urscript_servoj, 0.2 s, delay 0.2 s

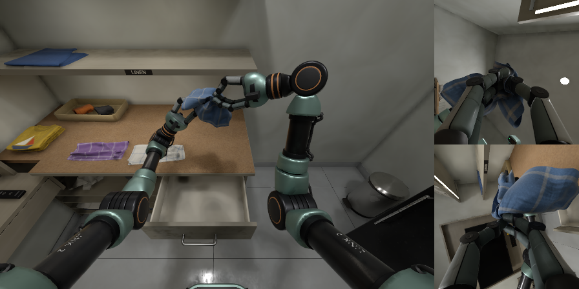R joints 44 -8 108 51 -102 155, 578 -3 1244, 37 85 -38, -19 -33 -92, 0, tips 0 -8 145, 12 1 147, -12 3 146. L joints 44 0 42 138 -81 95, 678 85 1178, 21 -67 71, 13 74 66, 0, tips 0 4 146, 12 -3 147, -12 -5 148. Torso joints 726. Base. Head 0 45. Camera 136 1 1490, 70 0 -71, 0 -100 0
servoj([0.7761, -0.1457, 1.8850, 0.8862, -1.7735, 2.7084]) # right
rq_move(255) # right
set_thumb([0.000, -0.008, 0.145]) # right
set_index([0.012, 0.001, 0.147]) # right
set_middle([-0.012, 0.003, 0.146]) # right
servoj([0.7632, 0.0056, 0.7401, 2.4018, -1.4156, 1.6632]) # left
rq_move(255) # left
set_thumb([0.000, 0.004, 0.146]) # left
set_index([0.012, -0.003, 0.147]) # left
set_middle([-0.012, -0.005, 0.148]) # left
set_torso([0.726])
set_base([0.000, 0.000, 0.0000])
set_head([0.0016, 0.7867])

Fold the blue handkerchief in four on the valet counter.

servoj([0.7048, -0.1241, 1.9440, 0.9381, -1.7785, 2.6619]) # right
set_thumb([0.000, 0.015, 0.131]) # right
set_index([0.012, -0.018, 0.135]) # right
set_middle([-0.012, -0.015, 0.137]) # right
servoj([0.7870, 0.0270, 0.7223, 2.3492, -1.4960, 1.5896]) # left
set_thumb([0.000, -0.021, 0.130]) # left
set_index([0.012, 0.017, 0.136]) # left
set_middle([-0.012, 0.017, 0.136]) # left
set_base([0.000, 0.000, -0.0002])
set_head([0.0016, 0.7884])
